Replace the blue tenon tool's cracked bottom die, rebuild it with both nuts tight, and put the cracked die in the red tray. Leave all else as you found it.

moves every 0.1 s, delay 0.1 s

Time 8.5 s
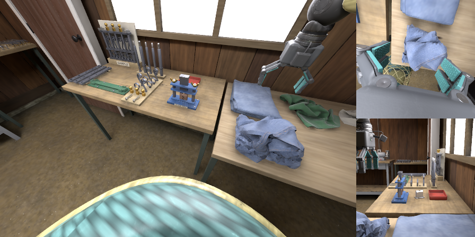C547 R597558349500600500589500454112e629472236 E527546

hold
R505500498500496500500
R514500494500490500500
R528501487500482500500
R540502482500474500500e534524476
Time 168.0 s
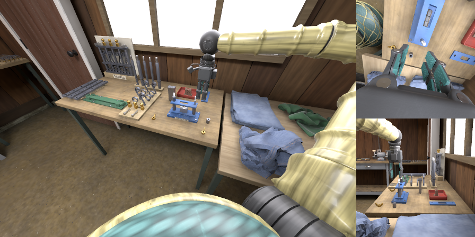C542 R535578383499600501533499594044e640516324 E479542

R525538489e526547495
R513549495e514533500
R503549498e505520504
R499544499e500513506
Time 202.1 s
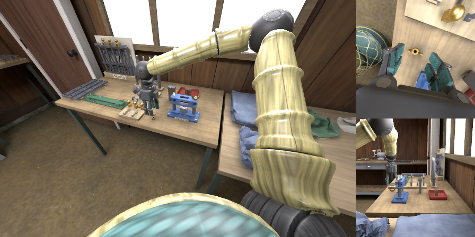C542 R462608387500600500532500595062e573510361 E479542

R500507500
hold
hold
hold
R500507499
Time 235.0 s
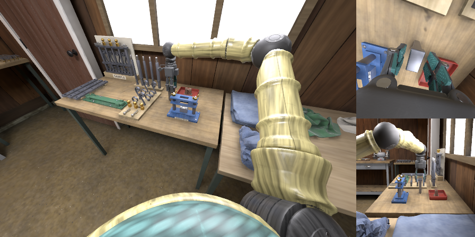C542 R489596439500600500533500594053e584525366 E479542

hold
hold
R499497500
R499486500
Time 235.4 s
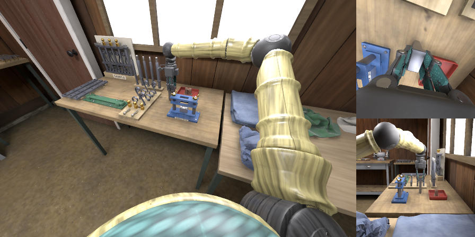C542 R489596439500600500533500594029e584525366 E479542

R499471500
R499452498e499485494
R499439497e499482492
R501438496
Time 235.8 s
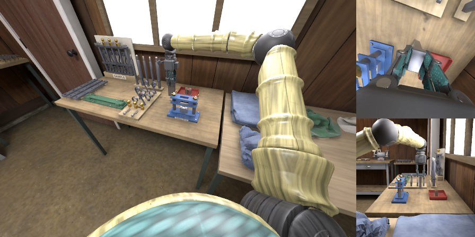C542 R489583438500600500533500594029e584522365 E479542

R503442492
R509451479e514482486
R516460465
R522473456
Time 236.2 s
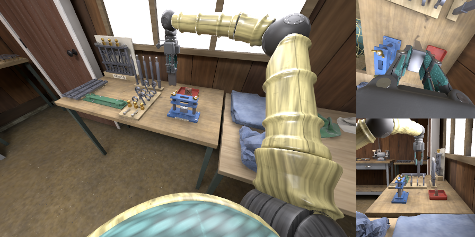C542 R492562432500600500533500594029e586513359 E479542

R523482452e541493479
R523488449e542498479
R523489449e540499478
R522490451e537501479
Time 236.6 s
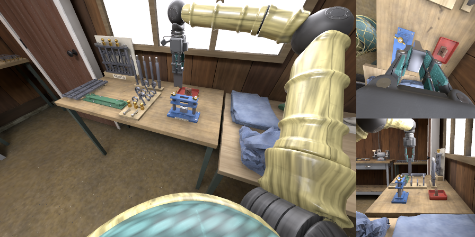C542 R502556412500600501533499594029e602510350 E479542

R520493454
R514504468
R507514483
R502515495
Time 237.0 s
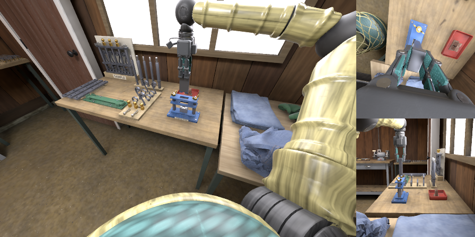C542 R509556396500600500533499594029e616511343 E479542

R500509499
R500501498
hold
hold
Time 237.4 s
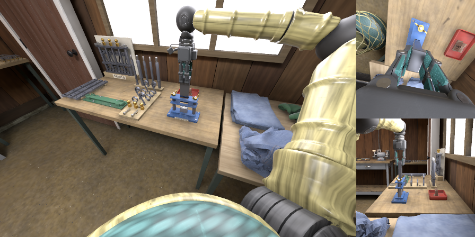C542 R510561395500600500533500594029e618512343 E479542

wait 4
R499496499
hold
hold
hold
R499497498
hold
R499498498
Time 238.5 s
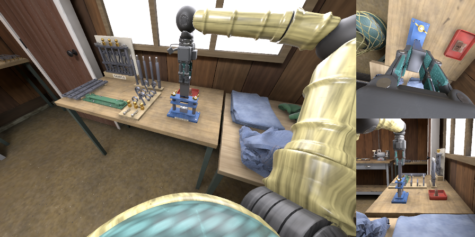C542 R510561395500600500533500594029e618512343 E479542

R499500499
R499501499
R499502499500499500500
R499502499
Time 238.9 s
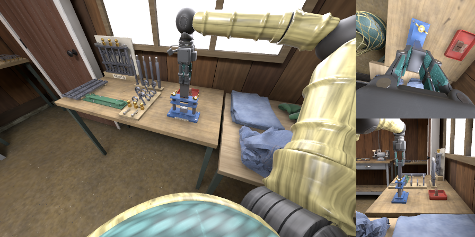C542 R509562395500600500533500594029e618512343 E479542

R500502499
R500502499
R500502498
R499502498e502505502
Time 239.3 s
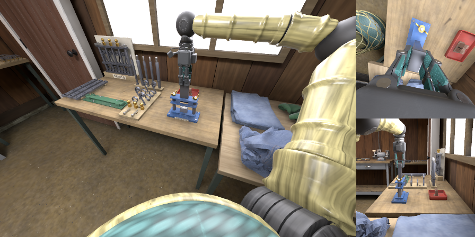C542 R510565395500600500532500595029e618513343 E479542

R499503498e501505503
R500497500e500498499
hold
hold
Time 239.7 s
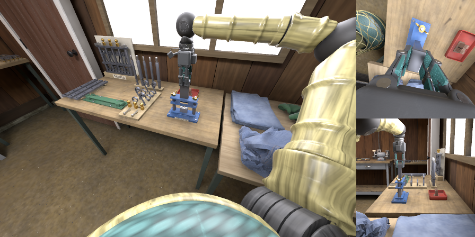C542 R510565395500600500532500595029e618514343 E479542

R499496498
hold
hold
R499496499
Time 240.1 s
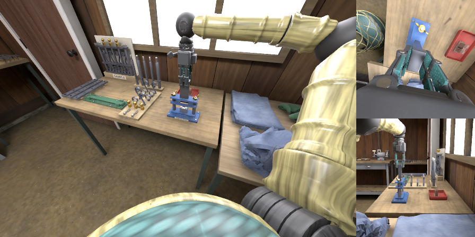C542 R510565394501600500532500595029e618514343 E479542

R499498499
R499501498500500501500
R499502498
R499502498
R499501498
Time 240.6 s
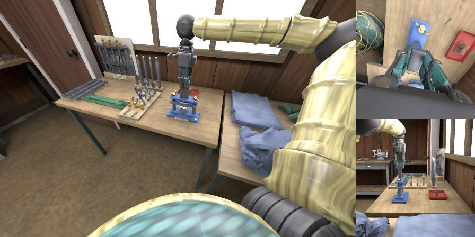C542 R509567394500600501532499595029e618514343 E479542

R499502498499500500500
R499502498
R499502497
R499501497
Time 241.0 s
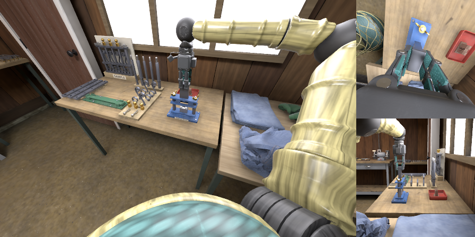C542 R509569394500600501533499594029e619515343 E479542

R499501497
R499502498
R499502498
R499501498
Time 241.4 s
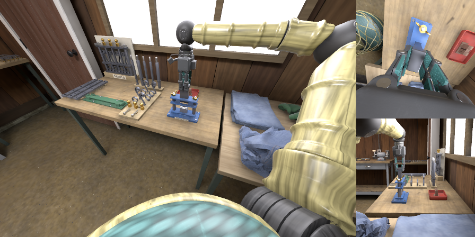C542 R510572394500600501533499594029e619515344 E479542

R499501498
R498501498
R499502498
R499502498
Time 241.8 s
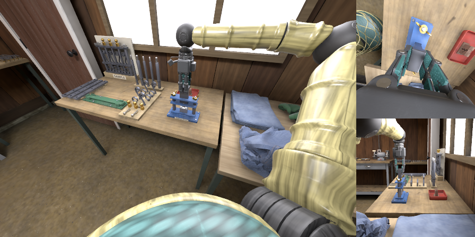C542 R509574394500600501533499594029e619516344 E479542

R499502498
R499501499
R499501499
R499502499
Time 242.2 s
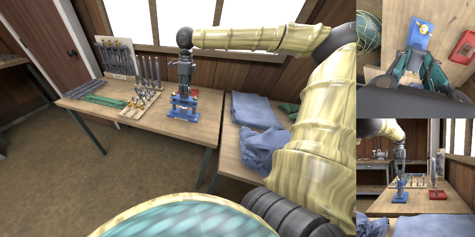C542 R509576394500600500533500595029e619516344 E479542

R499502499
R499501499
R499500499e502505502
R500499499e502506502
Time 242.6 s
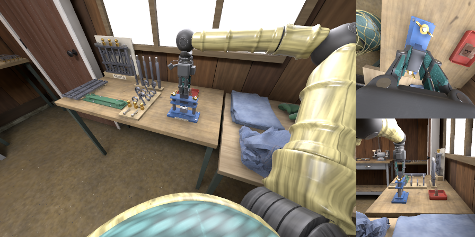C542 R509578394500600500533500595029e619517345 E479542

Re501502500
hold
hold
R499500499500500500520
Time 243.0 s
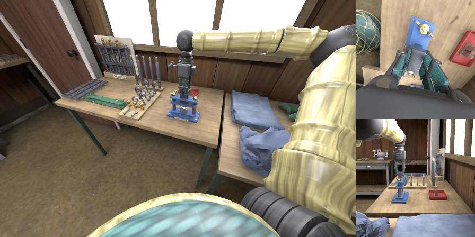C542 R510578394500600500532500595029e619518345 E479542

hold
hold
hold
R500497500
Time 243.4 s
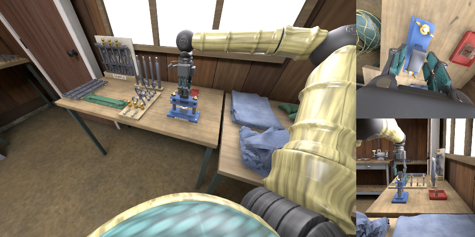C542 R509578394500600500532500595049e619518345 E479542

R500486500
R499473497
R499463486
R499461473e505487488
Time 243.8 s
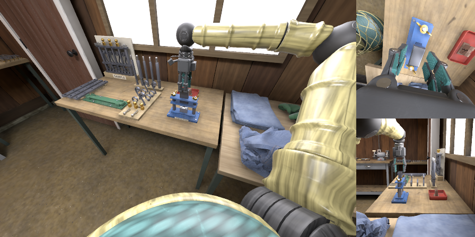C542 R509571393500600500533500595049e619516344 E479542

R498473458e509491487
R498486449500500500530e511494487
R498493448e511495487
R498495451e509495489
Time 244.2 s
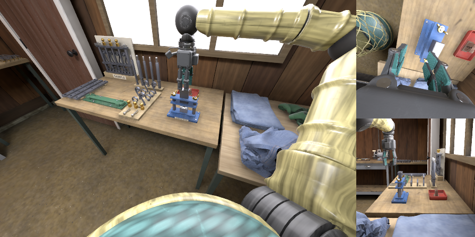C542 R509560375500600501532499595057e623511338 E479542

R499497462
R499498476
R499499489
hold
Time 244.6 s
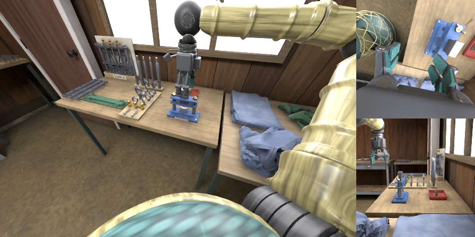C542 R508559361500600501532499595079e626509334 E479542

hold
hold
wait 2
R500501500
hold
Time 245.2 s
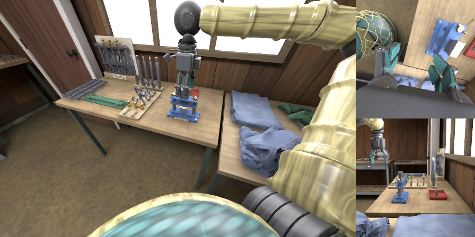C542 R508559361500600500532500595079e626509334 E479542

hold
hold
hold
hold
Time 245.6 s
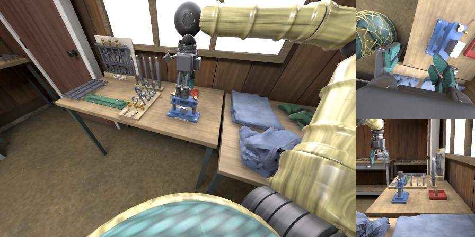C542 R508559361500600500532500595079e626509334 E479542

hold
hold
hold
hold
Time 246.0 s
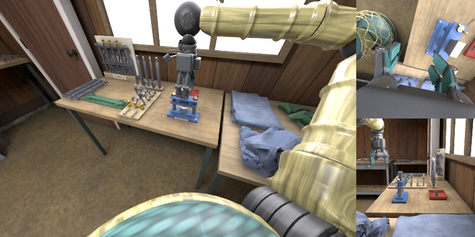C542 R508559361500600500532500595079e626509334 E479542

done
